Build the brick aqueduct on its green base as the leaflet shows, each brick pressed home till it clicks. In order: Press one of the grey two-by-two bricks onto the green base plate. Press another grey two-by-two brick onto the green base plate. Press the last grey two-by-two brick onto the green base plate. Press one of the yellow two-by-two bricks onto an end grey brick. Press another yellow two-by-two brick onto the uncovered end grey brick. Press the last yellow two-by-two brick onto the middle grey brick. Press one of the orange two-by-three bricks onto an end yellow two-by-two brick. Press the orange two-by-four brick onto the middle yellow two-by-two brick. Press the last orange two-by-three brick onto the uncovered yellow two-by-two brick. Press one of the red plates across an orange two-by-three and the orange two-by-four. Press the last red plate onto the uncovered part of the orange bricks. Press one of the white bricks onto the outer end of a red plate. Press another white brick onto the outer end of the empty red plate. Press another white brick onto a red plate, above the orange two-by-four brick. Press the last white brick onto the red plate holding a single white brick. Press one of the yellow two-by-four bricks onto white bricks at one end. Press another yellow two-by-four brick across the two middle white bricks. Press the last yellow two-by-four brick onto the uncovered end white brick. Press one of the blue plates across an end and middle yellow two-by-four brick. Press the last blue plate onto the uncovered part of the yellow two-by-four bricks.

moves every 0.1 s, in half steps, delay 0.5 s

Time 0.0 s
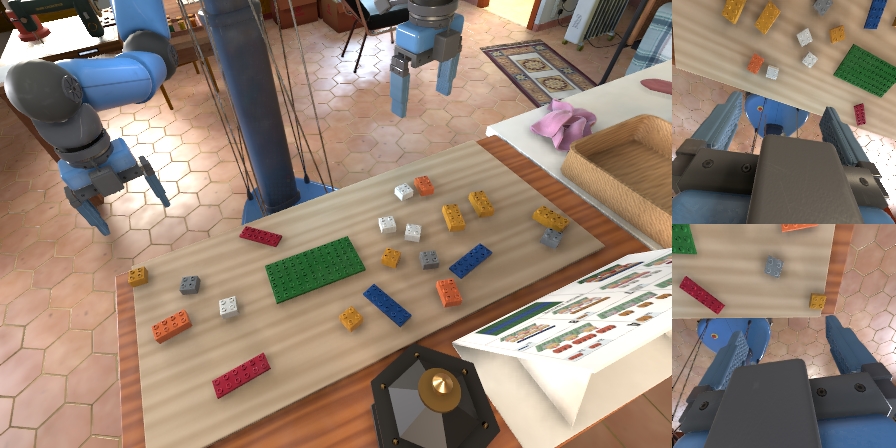C548 R402608359500600500418500443094e399572435 L529584395500600500418500443094e507548469

hold
B501500500
B504500498
R500500500 L500500500 B508500496
B512499495
B516499493
B520499492
B523499490
B525499489
B527499488
B530499487
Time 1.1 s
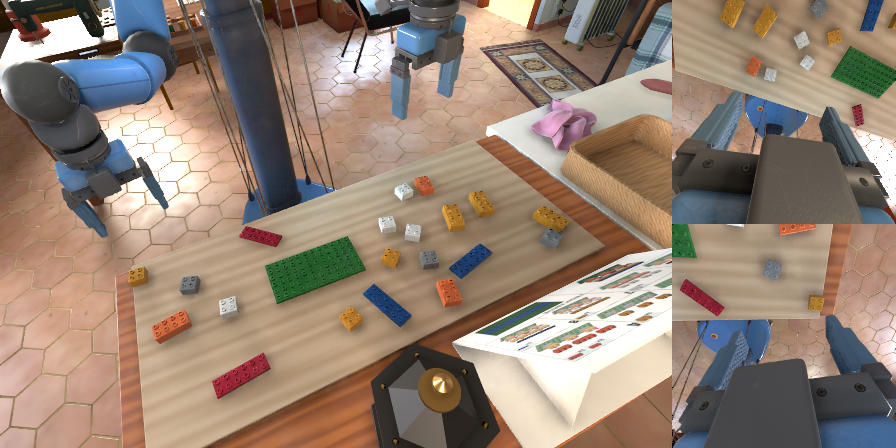C548 R402607357500600500417500444094e400572433 L529584392500600500417500444094e508548465

B531498486
B532498486
B532498486
B533499486
B532499486
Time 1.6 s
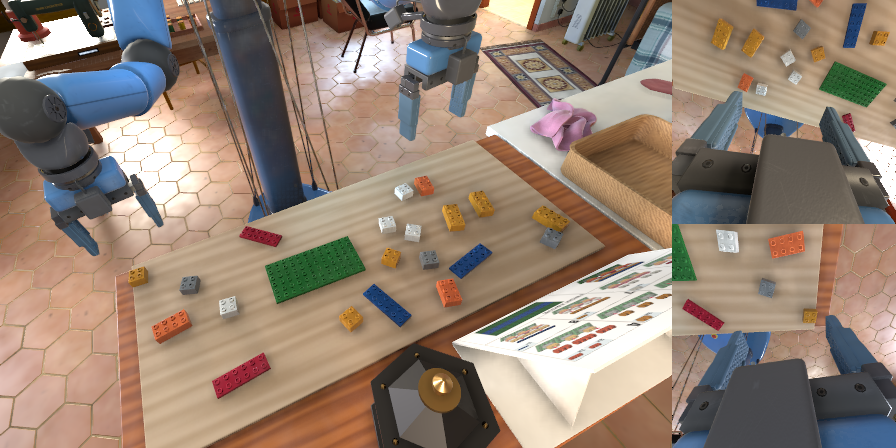C548 R403608347500600500415500447094e403572423 L531584377500600500415500447094e512548451

B531499486
B529498487
B528498488
B526499489
B523499490
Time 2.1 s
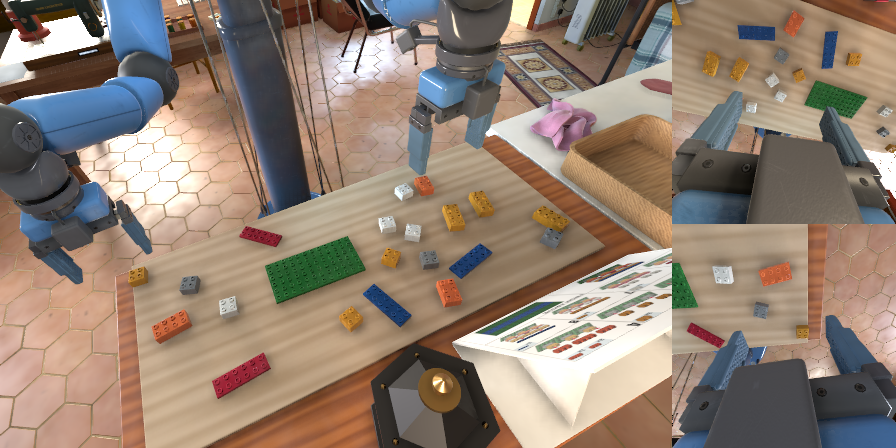C548 R402608333500600500412500452094e407572409 L532584356500600500412500452094e517548431

B519499492
B516499493
B513500494
B509500496
B504500498
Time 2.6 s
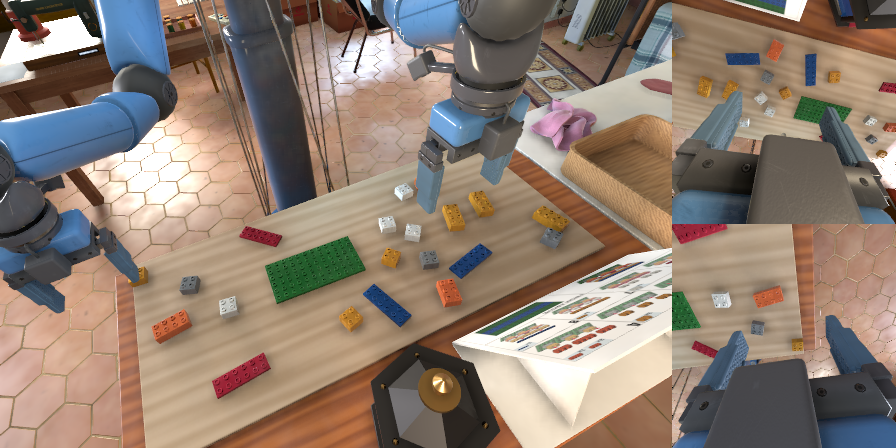C548 R402608321500600500410500456094e410572397 L532584338500600500410500456094e521548413

hold
hold
hold
hold
hold
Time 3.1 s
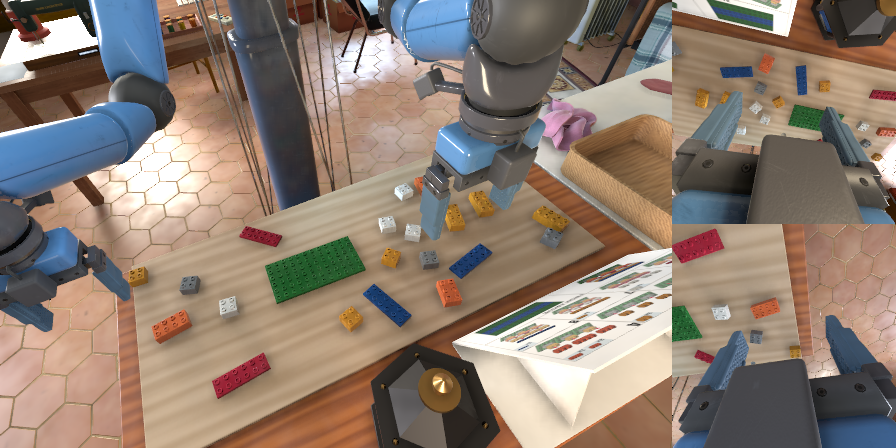C548 R401608314500600500409500459094e411572390 L532584328500600500409500459094e523548404

hold
R500504500 L500504500
R500516502e500516500 L500516502e500516500
R500530502e500534500 L500530502e500532500
R500538502e500542500 L500538500e500542500
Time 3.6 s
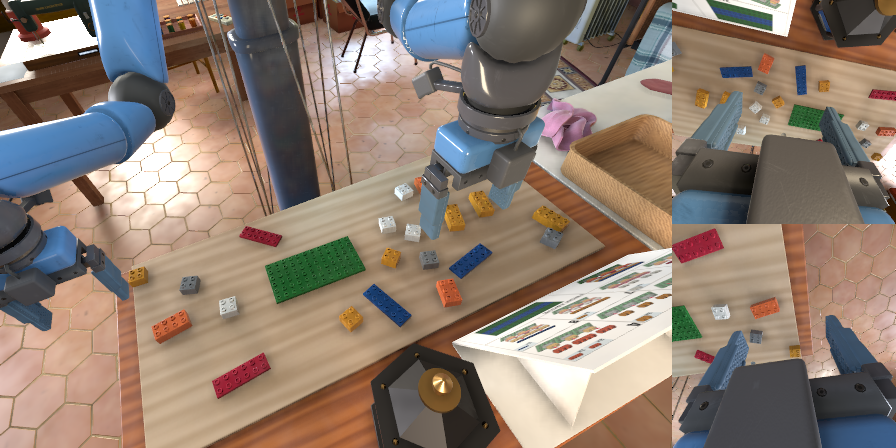C548 R401608315500600500409500459094e411572390 L532584328500600500409500459094e523548404

R500536498e500540498 L500536498e500540498
R500528498e500530498 L500528500e500530500
hold
hold
hold
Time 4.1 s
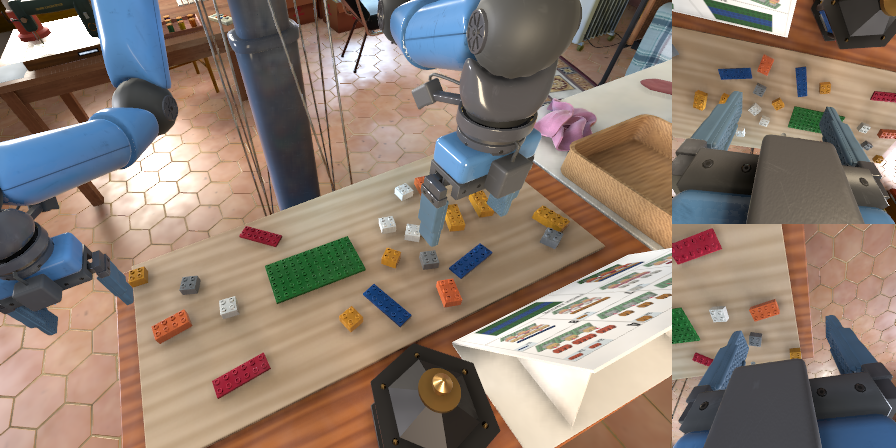C548 R401612315500600500409500459094e411576390 L532588328500600500409500459094e523551404

hold
hold
R506500502500498500460 L504500502500502500460
R518502505500496500460 L511502507500506500460
R543502515500488500460 L527506516500512500460
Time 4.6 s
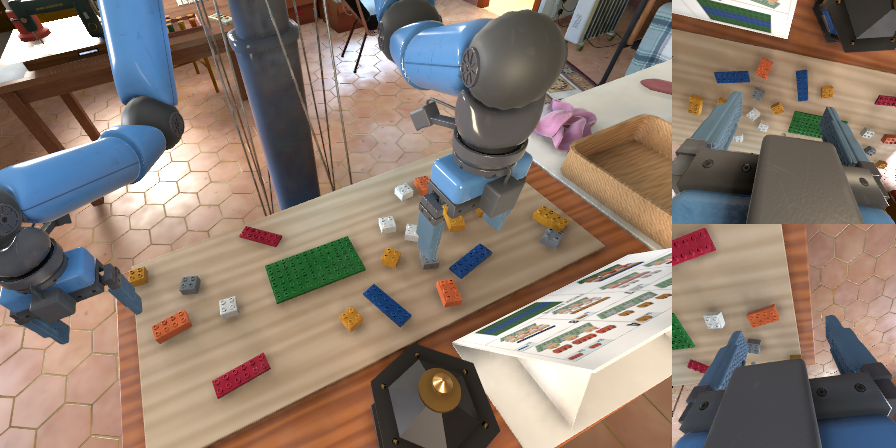C548 R401617314500600500409500459094e411582390 L532594328500600500409500459094e523557404

R570504526500482500500 L544510527500520500462
R596508533500476500464 L561518539500528500500
R611512539500470500500 L571526546500534500500
R619512539500468500500 L575528546500536500500
R619510539500468500500 L575528546500536500500
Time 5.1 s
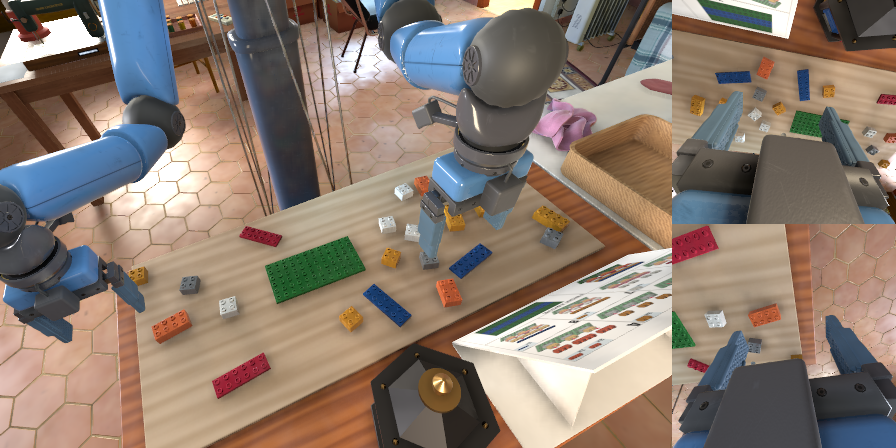C548 R402618315500600500410500457094e412582391 L533594329500600500408500461086e523558405

R619506539500468498500 L573534548500536500500
R619506539500468498500 L573542548500536500500
R619516541502468498500 L575556546500536498500
R621526541502468498500 L577568546500536498500
R621530539500468498500 L577578548500536500500
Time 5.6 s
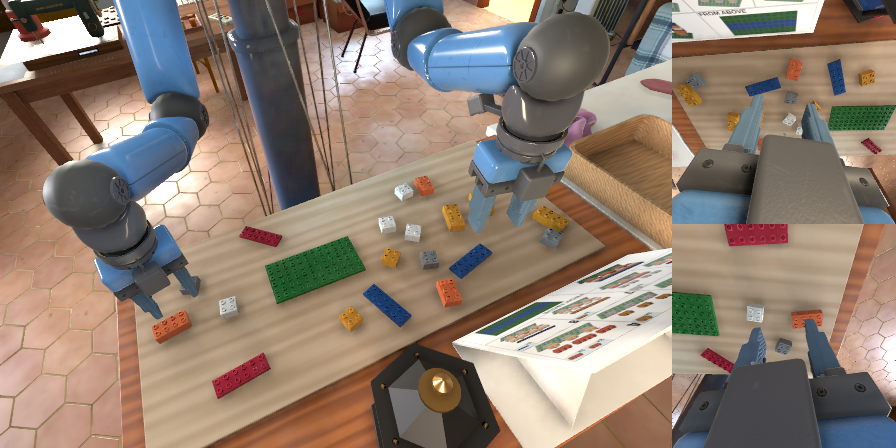C548 R429620324499600500423499437049e420586400 L550599339500600500401500487048e531565412

R621532539500468500500 L575578548500536500500
R621536539500468500500 L573578548500536498500
R621536539500468498500 L573576546500536498500
R619536539500468498500 L567570543500532500500
R619536539500468498500 L559562537500528500500
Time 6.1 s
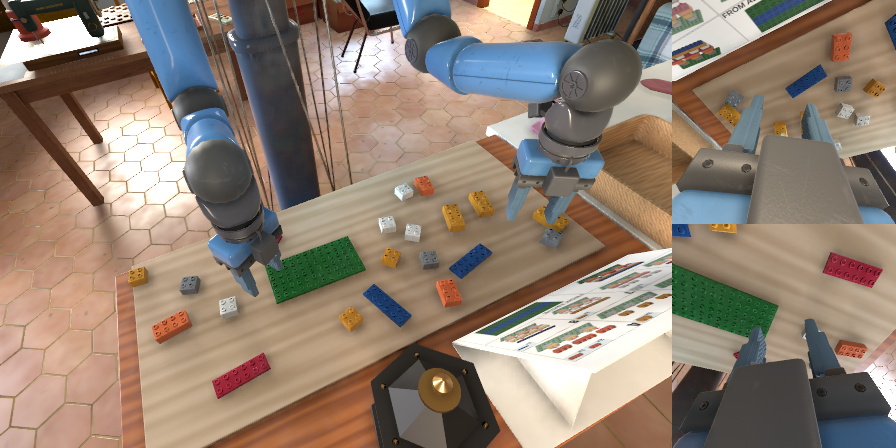C548 R462624335500600500446500416049e428587404 L570613352500600500402500521048e538571423

R621534538500468498500 L546554528498524498500
R619532537500468498500 L533546521498516498500
R610528535500470498500 L519532514500508498500
R598524532500474498500 L510518507500504500500
R576520524500480498500 L502508502500502500500
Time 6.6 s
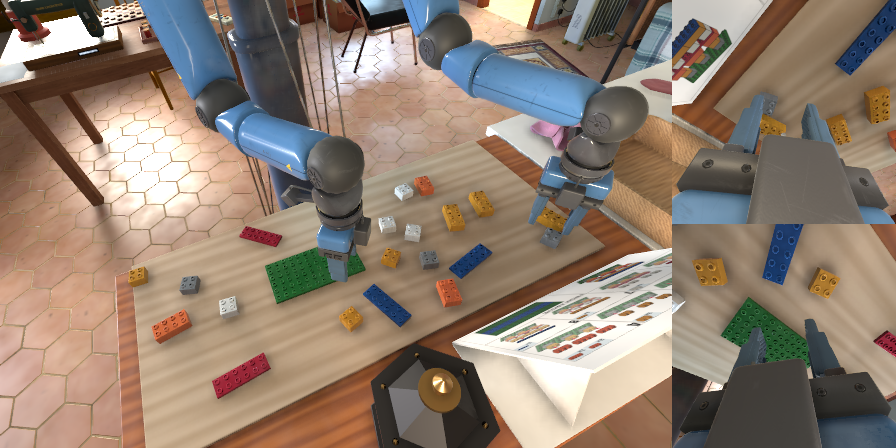C548 R495634346499600500474500403049e441584404 L590635364499600500415499552048e545573430

R553518516500486498500 L500500500
R531512508500492498500
R516506503500496498500
hold
hold
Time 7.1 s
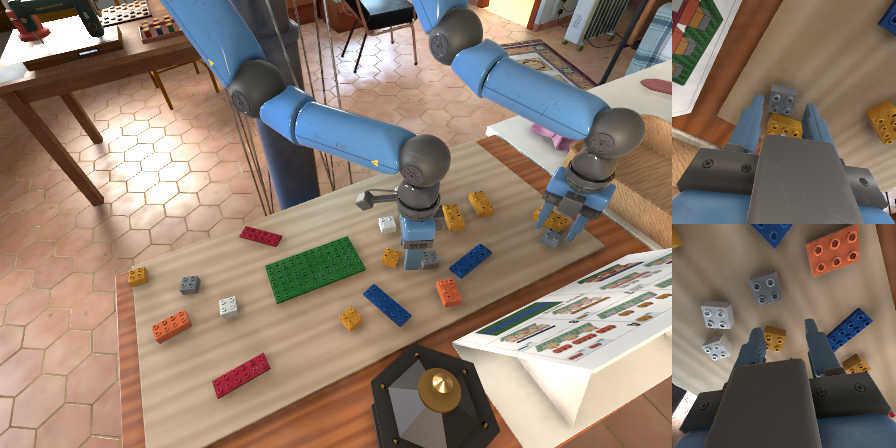C548 R526643357499600500502500400049e460574400 L599646370500600500423500564048e549572431

hold
hold
R500504500 L500504500
R502510498 L502512500
R502518498 L502518498
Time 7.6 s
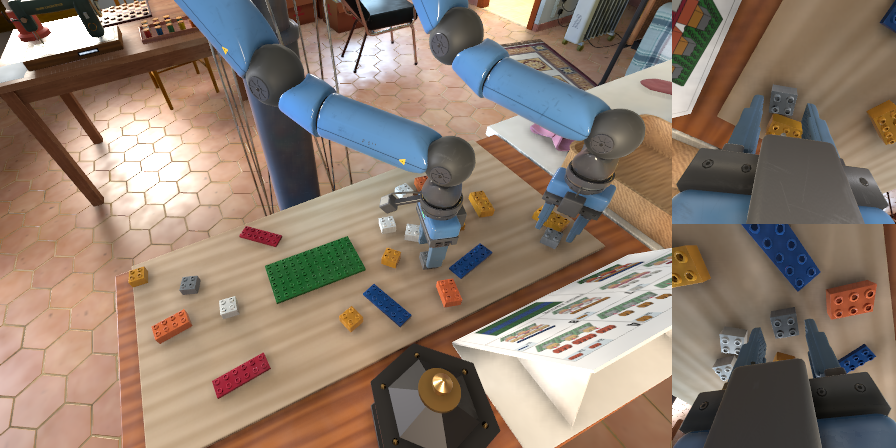C548 R534646359500600500510500401049e467569399 L599646370500600500423500564048e550572431

R500524500 L500524500
R500522500 L500522500
R500514500 L500514500
R500506500
L500500502500498500500
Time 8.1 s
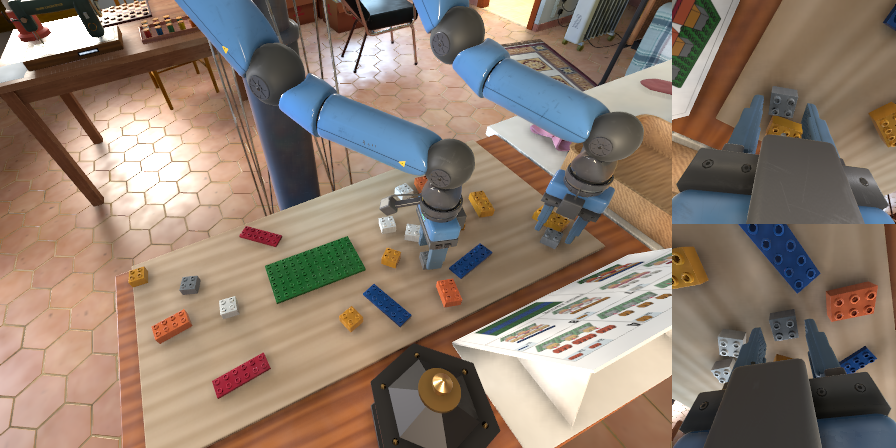C548 R534648359500600500510500400049e468568399 L599648369500600500423500564048e550571430

L500500500
R498498500500500500460 L500500500500500500460
R498500500500500500460 L500498500500500500460
R500500500500500500460 L500500500500500500460
L498500500500500500460
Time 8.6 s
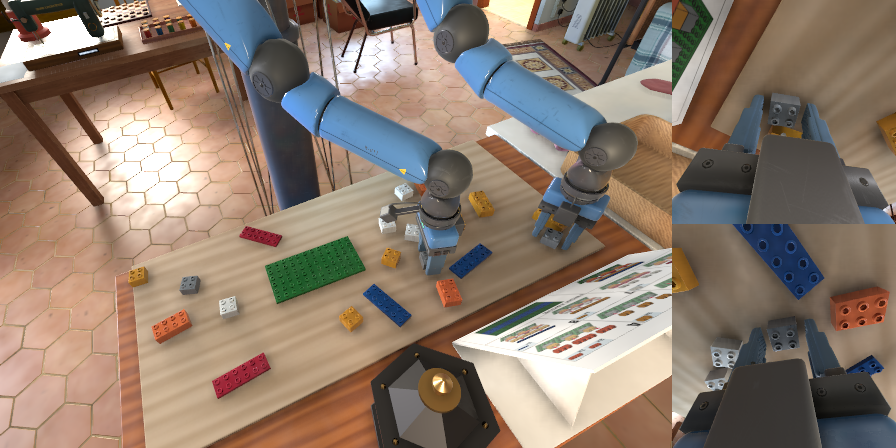C548 R534652359500600500510500400049e470566397 L599652369500600500423500564048e551570429

R500498502500500500460 L498498500500500500469
R500500502500500500469
R500500500
hold
hold
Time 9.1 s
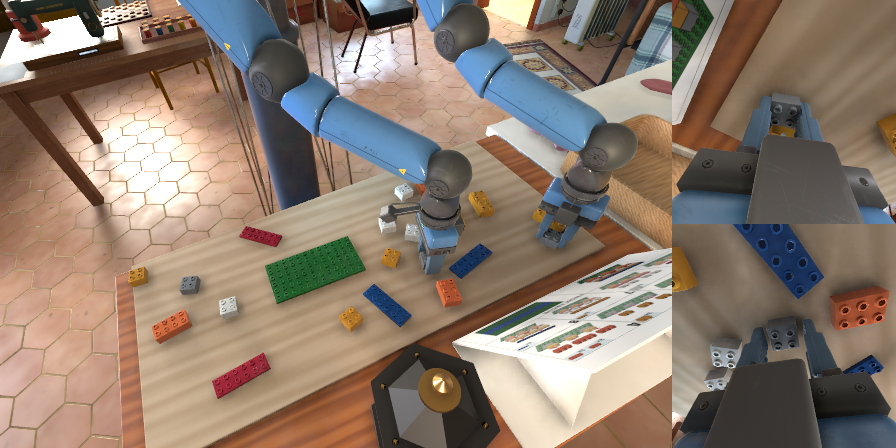C548 R534652359500600500510500400037e470566397 L599652369500600500422500563031e551570429

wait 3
R500498500
R500492500 L500492500
R500484500 L500484500
R498474502 L500474502
R498468502 L500468500
R500474502 L500474500
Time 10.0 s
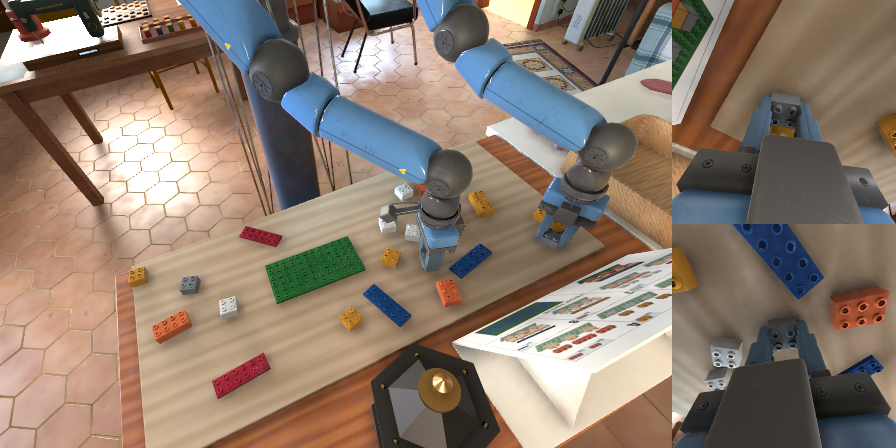C548 R534652359500600500510500400030e470566397 L599652369500600500422500563030e551570429

R500482500 L498482502
R500490500
L500498500
hold
hold
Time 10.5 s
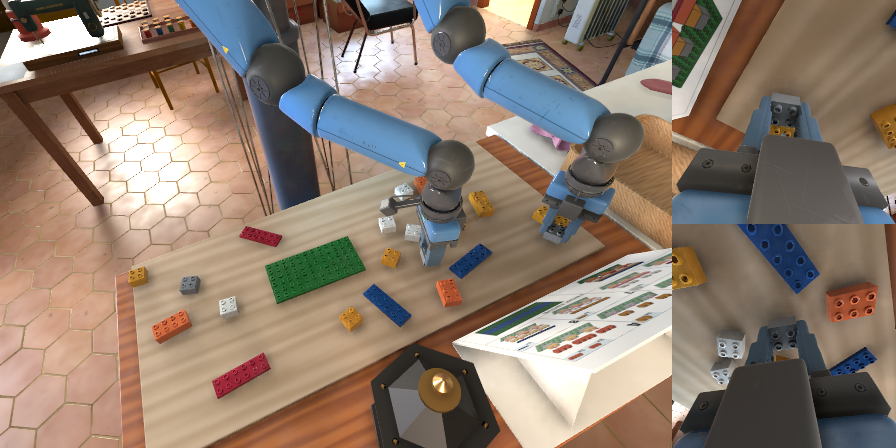C548 R534647359500600500510500400030e467569399 L599647369500600500422500563030e550571430

R492498499500498500500
R480494500500496500500
R452492500500494500500
R424492500500490500500
R394494500500486500500
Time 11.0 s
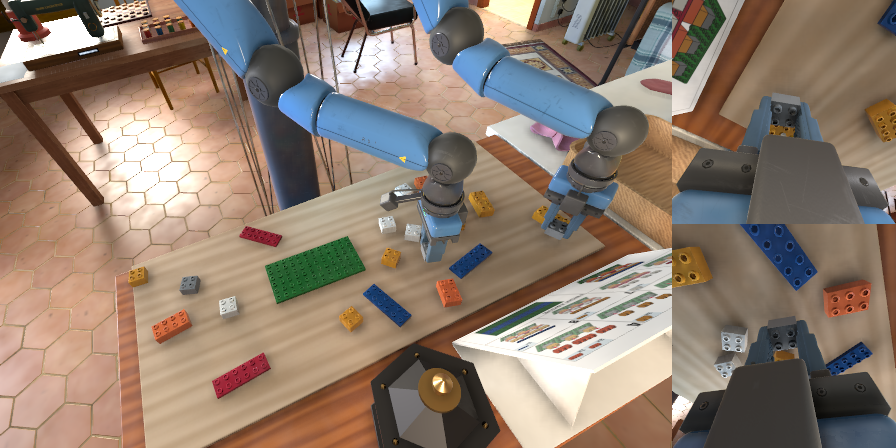C548 R534644359500600500510500400030e467569399 L599645369500600500422500563030e550572431

R374496498500484500500
R366502498500482502500
R368508500500482502500
R376514500500484502500
R390516499500486502500
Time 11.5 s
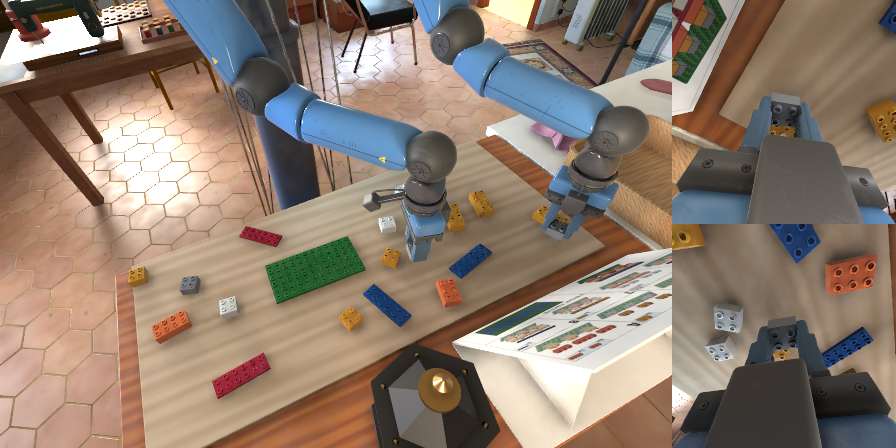C548 R525643359500600500515500401030e458576402 L599645369500600500422500563030e550572431

R414516499500488502500
R440516499500492500500
R464512499500494500500
R482508499
R494504500
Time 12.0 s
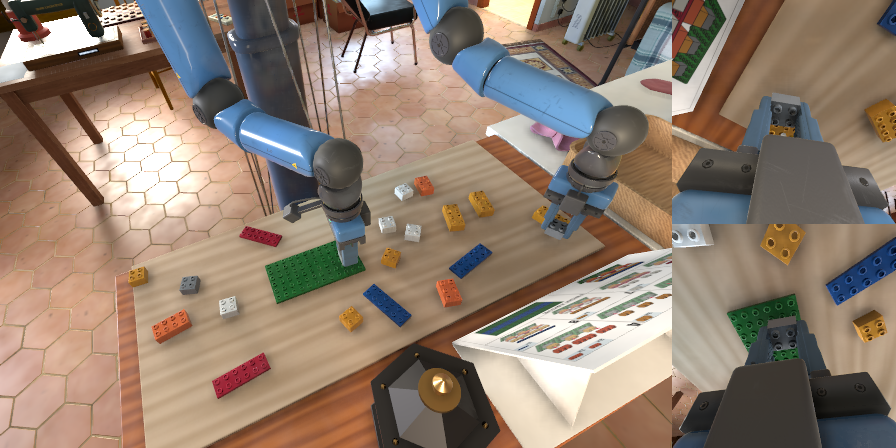C548 R490644358501600500530500405030e432588414 L599645369500600500422500563030e550572431

hold
hold
hold
R500502500
R502504500
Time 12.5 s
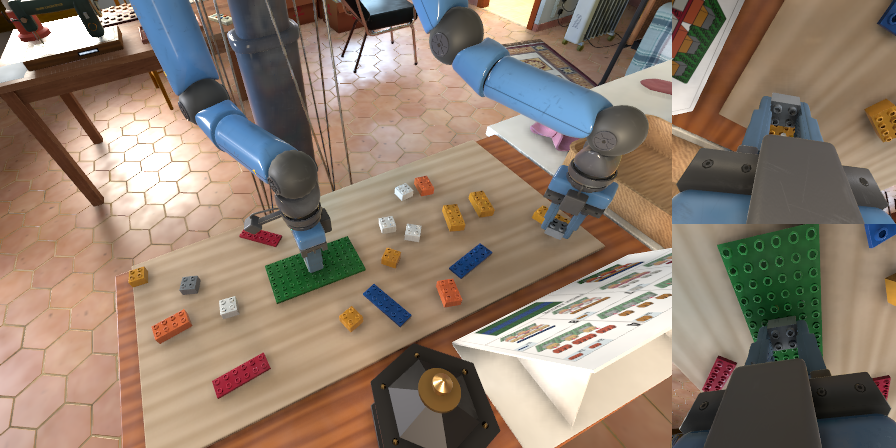C548 R475647358501600500537500407030e424590420 L599645369500600500422500563030e550572431

R502506498
R500506500
R500506500
R500506500
R500506500
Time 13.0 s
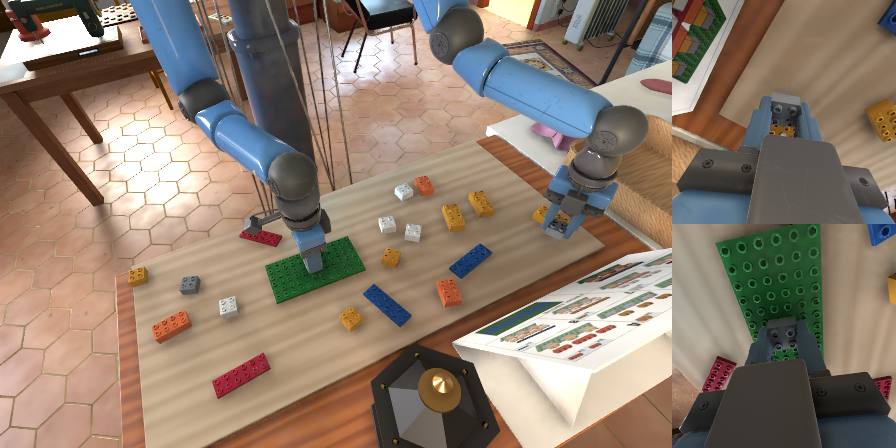C548 R475648358500600500537500407030e424590420 L599645369500600500422500563030e550572431

R500510500
R500512500
R498516500
hold
hold
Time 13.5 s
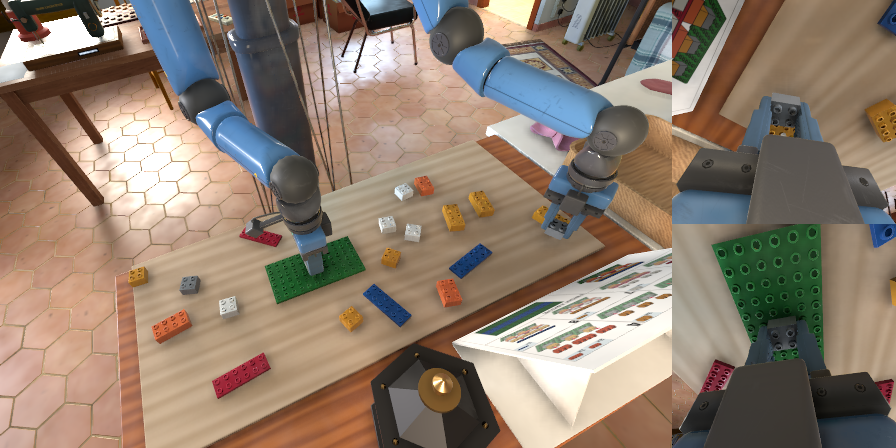C548 R475650358500600500537500407030e424590420 L599645369500600500422500563030e550572431

R500506502
R500502502
hold
hold
hold
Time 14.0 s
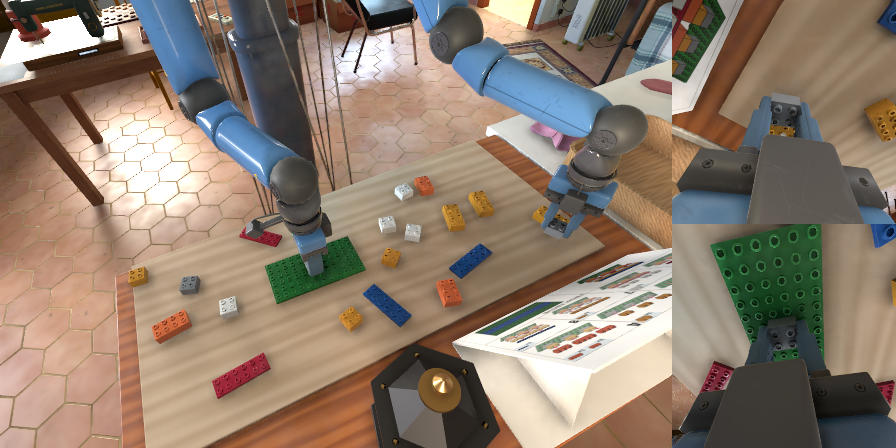C548 R475650358501600500537500407030e424590420 L599644370500600500422500563030e550572431

R500504500
R500508500
R500512500
R500518500
hold
hold
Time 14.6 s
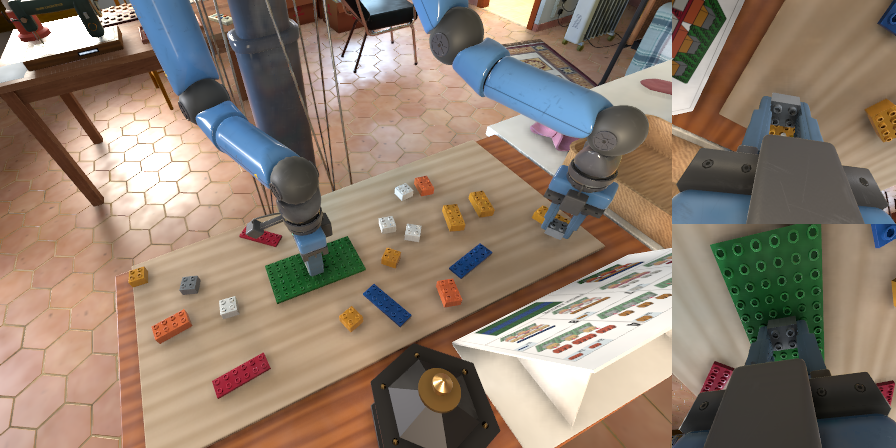C548 R475650358501600500537500407030e424590420 L599645369500600500422500563030e550572431

R500514500
R500510500
R500506500
R500502500
hold
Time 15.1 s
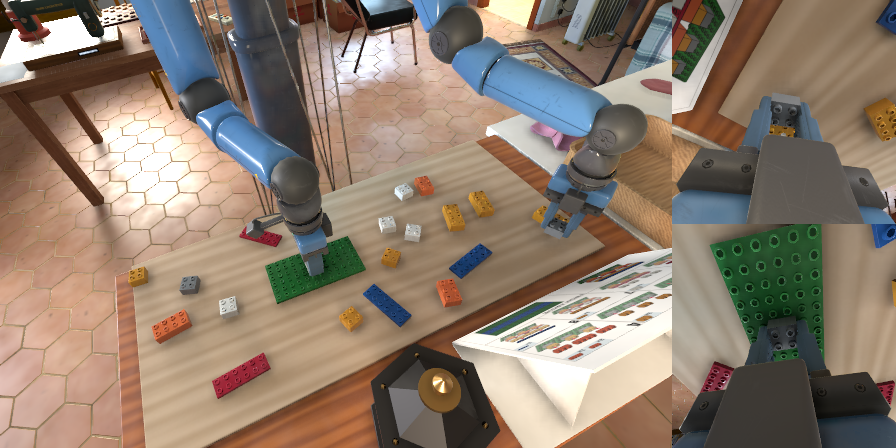C548 R475650358500600500537500407030e425590419 L599644370500600500422500563030e550572431

hold
R500500500
hold
hold
hold
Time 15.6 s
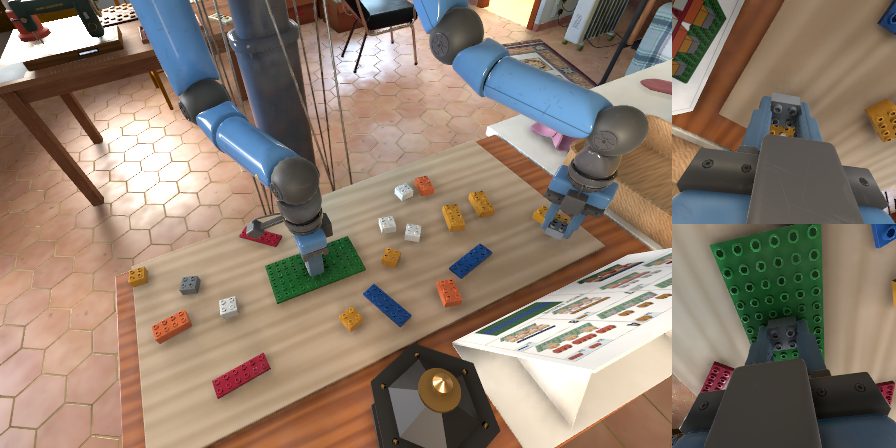C548 R475650358500600500537500407030e424590420 L599645369500600500422500563030e550572431

R500500500500500500518 L494498500
L482498501500502500500
L456498499500506500500
L428498496500510500500
L402498494500514500500
R498498500 L386498495500516500500
R498490502 L378498495500516500500
R498480502 L378496495500516502500
R494472500 L378496495500516502500
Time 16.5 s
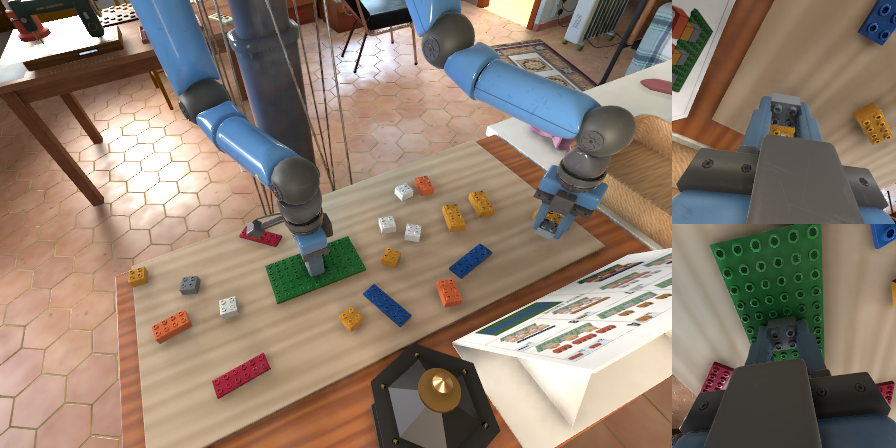C548 R475650358500600500537500407033e424590420 L592644369500600500424500566030e546574432

R484466499500502500500 L378498495500516502500
R460472495500506500500 L378498495500516500500
R434484493500510500500 L376496494500516500500
R409494489500512500500 L376498494502516502500
R393498486500516500500 L376498492502516502500
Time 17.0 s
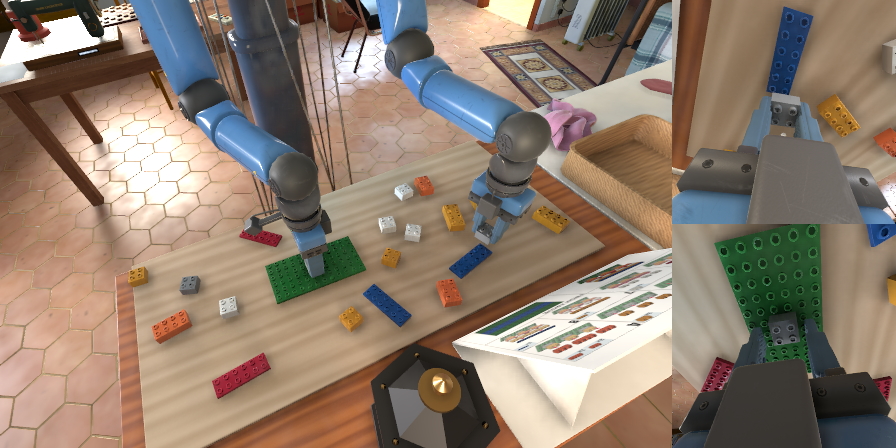C548 R475647358500600500537500407048e424590420 L560643367500600500435500576030e530583440

R387500485500516502500 L378500493500518502500
R385502485500516502500 L380502495500518502500
R387506485500516502500 L390508495500514502500
R387508485500516502500 L402512494500512500500
R395508486500516502500 L424518496500510500500
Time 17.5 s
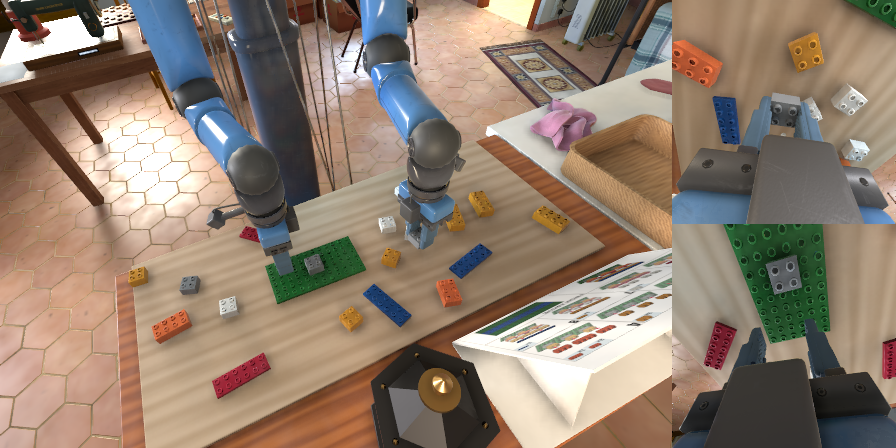C548 R458642356501600500529500404048e419591424 L526643366500600501448500585030e518586445

R407508487500514502500 L446520496500508502500
R429508488500510502500 L470516498
R448508492500506502500 L486510499
R470506496498504502500 L496506500
R486504497
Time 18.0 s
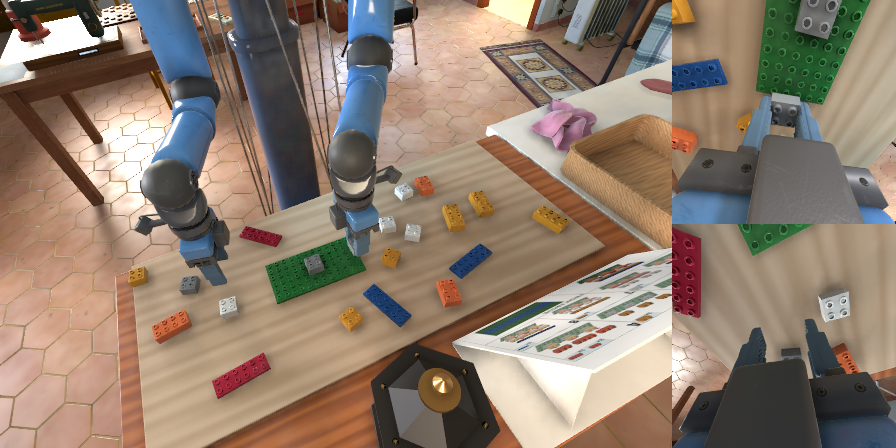C548 R430643352501600500515500401048e416591431 L498644365501600501459500591030e510585443

hold
hold
hold
R500504500 L502502500
R500510500 L502502500498502500500
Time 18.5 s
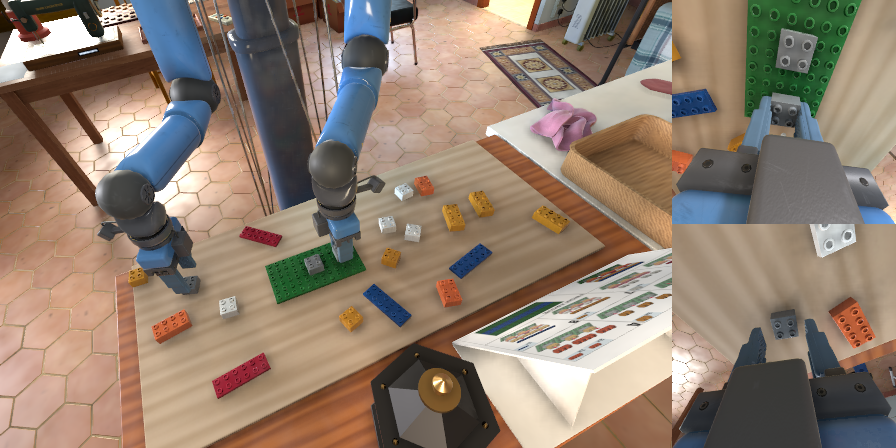C548 R412646350500600500506500400048e416591430 L490648364500600501463499593030e507585442

R500520502 L502504500
R500524500 L500504500
R500522500 L500506502
R500516500500500500460 L500506500
R500508500500500500460 L500508500
R500502498500500500460 L500510500
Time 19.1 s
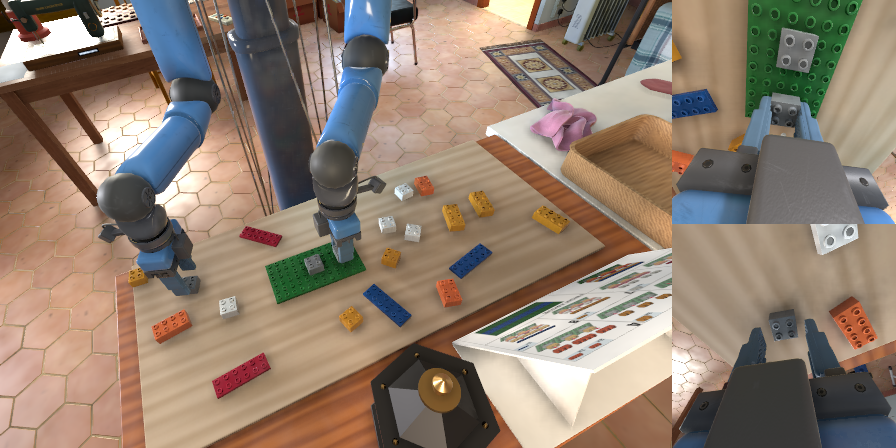C548 R411648350500600500506500400048e416591430 L490649364500600500463500593030e507585442

L500512502
L500516502
L502516502502500500500
hold
L500506502
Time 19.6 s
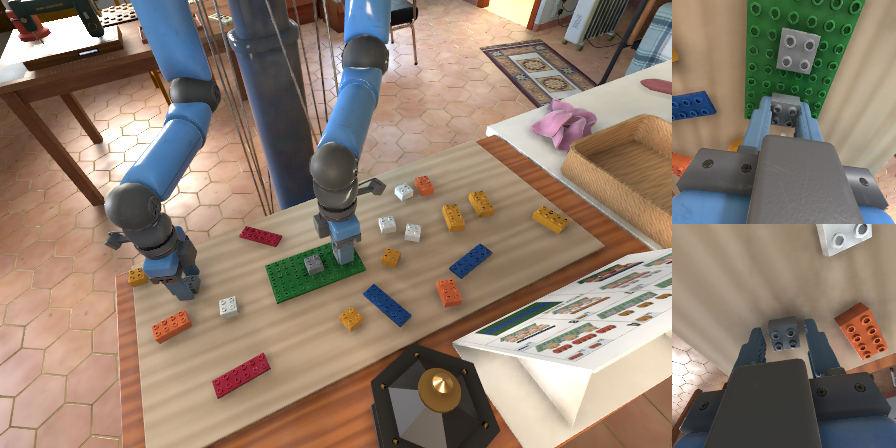C548 R411652350500600500506500400048e416591430 L490650364500600500463500593030e507585442

R500498500500500500464 L500502502
R500490500
R500482500
R500476500
R500470500
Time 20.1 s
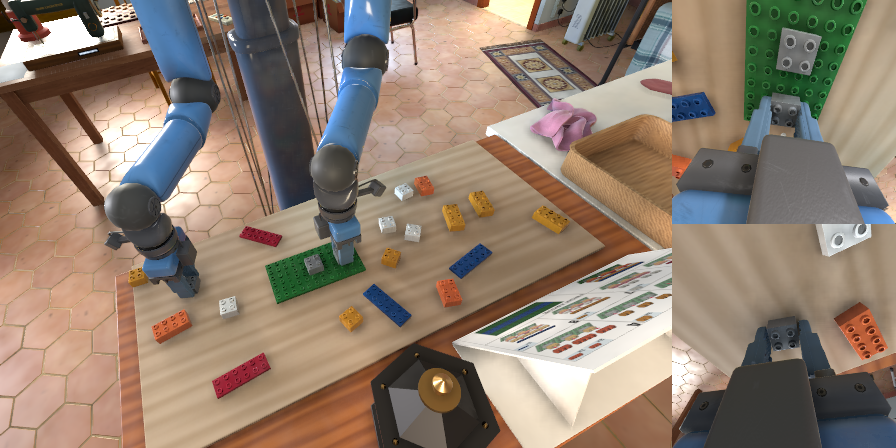C548 R411652350500600500506500400031e416591429 L490650364500600500463500593030e507585442

R500474500
R500482500
R500490500
hold
hold
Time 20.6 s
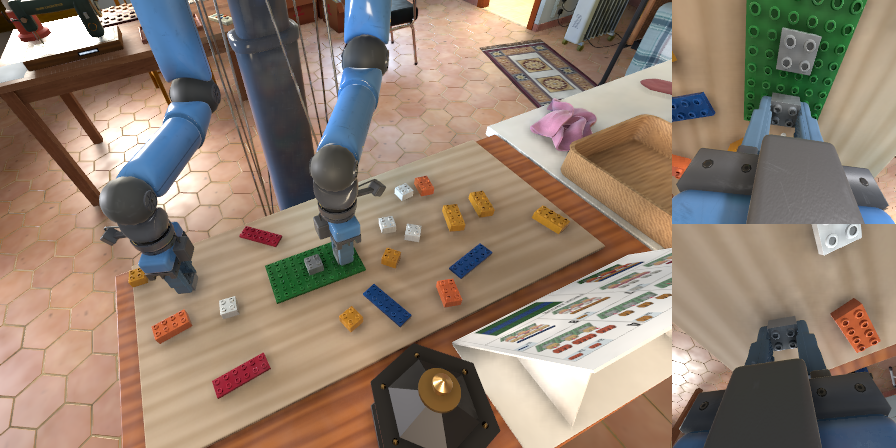C548 R411648350500600499506499400030e416591430 L490650364500600500463500593030e507585442

R506500500 L502502500500500500518
R516500501500498500500
R540500503500492500500
R564500503500488500500
R586500505500484500500
R602500506500482500500 L500498500
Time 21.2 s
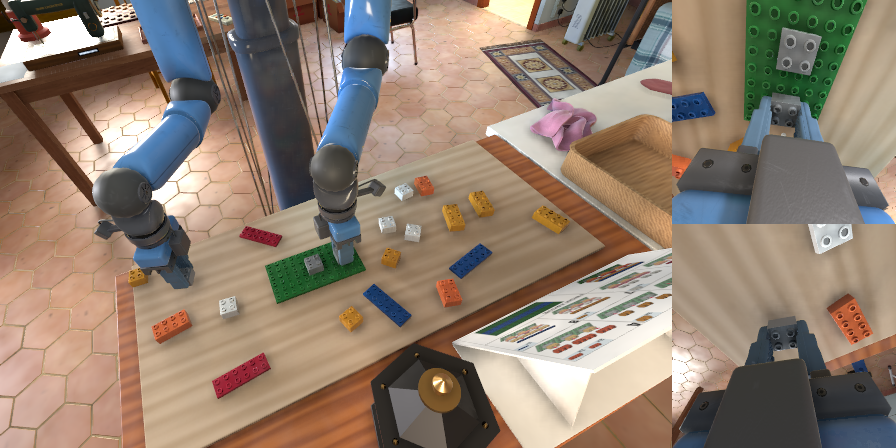C548 R411644350500600500506500400030e416591429 L490650364500600500463500593030e507585442

R608502506500480498500 L500490500
R608504506500480498500 L500480500
R600508506500482498500 L504470500500496500500
R590510505500484498500 L510466501500490500500
R570510505500488498500 L526474498500478500500
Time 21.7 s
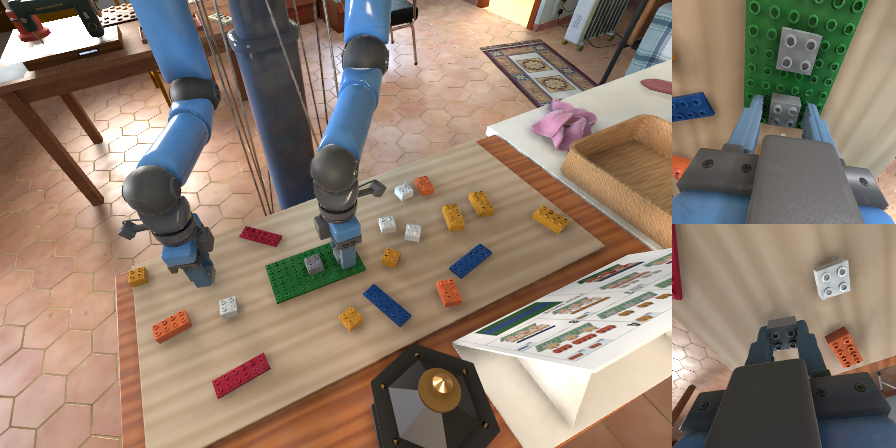C548 R425645350499600500515500401030e416591430 L491651364500600500463500593048e507585442

R550508502500490498500 L542482495500464500500
R530506500 L557492494500450500500
R514504501500498500500 L565498493500442500500
R504502500 L565504493500444500500
L559508495500448500500
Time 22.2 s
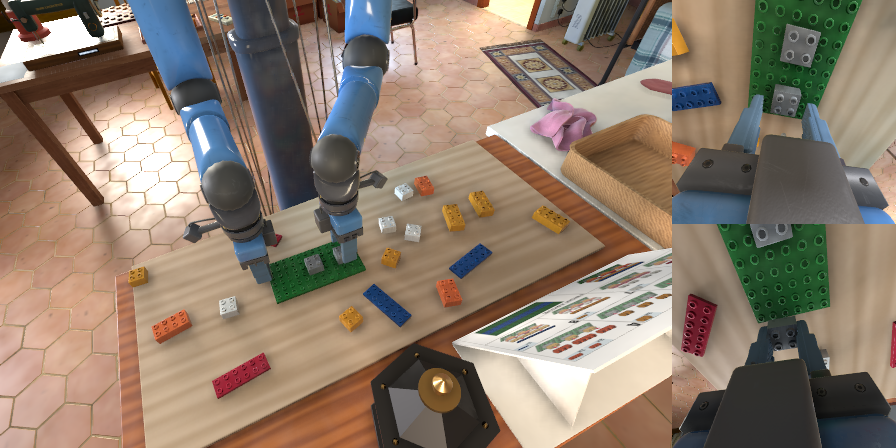C548 R453646352499600499532500405030e419591424 L491645364500600500460500592048e508585443

R500500500 L546510496500460500500
L534512497500472498500
L520510500500484498500
L508508499500492500500
hold
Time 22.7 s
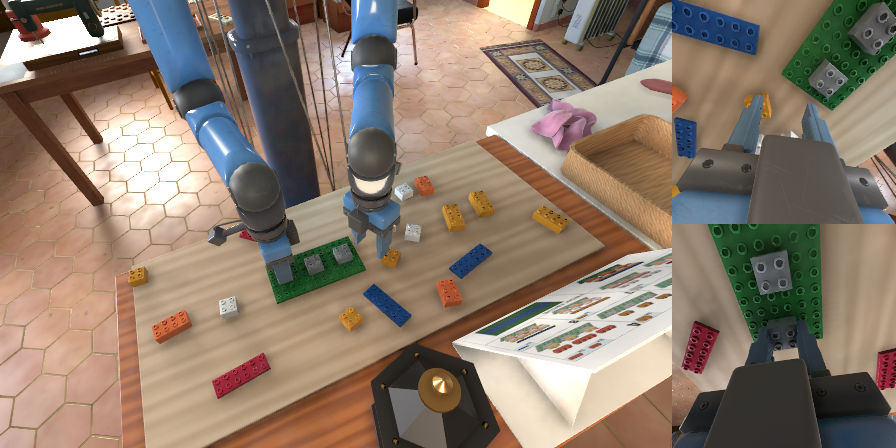C548 R460648352500600500537500407030e421590422 L507643362500600500423500564048e512585442

L500500500
hold
hold
R500502500 L500506500
R500504500 L500512500
